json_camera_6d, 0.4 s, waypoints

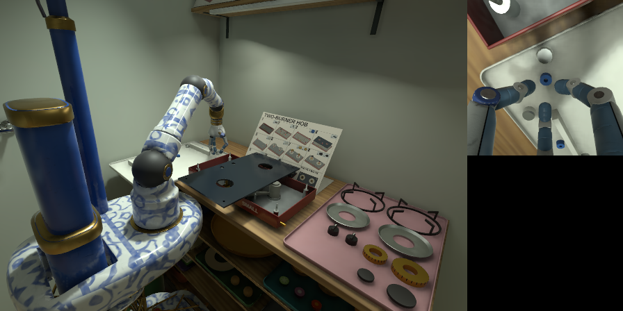R -92 -25 1272, -3 92 39, -99 -8 11, 29, tips 0 -23 146, 20 11 147, -20 11 147. Base. Camera 527, 4 -92 -38
{"arm": {"position": [-0.092, -0.025, 1.272], "rotation": [-0.134, 0.382, -0.914, -0.991, -0.076, 0.113], "gripper": 0.029, "thumb": [0.000, -0.023, 0.146], "index": [0.020, 0.011, 0.147], "middle": [-0.020, 0.011, 0.147]}, "base": [0.000, 0.000, 0.000]}

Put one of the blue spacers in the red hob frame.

{"arm": {"position": [-0.094, 0.013, 1.288], "rotation": [-0.125, 0.383, -0.915, -0.992, -0.073, 0.105], "gripper": 0.029, "thumb": [0.000, -0.023, 0.146], "index": [0.020, 0.011, 0.147], "middle": [-0.020, 0.011, 0.147]}, "base": [0.000, 0.000, 0.000]}
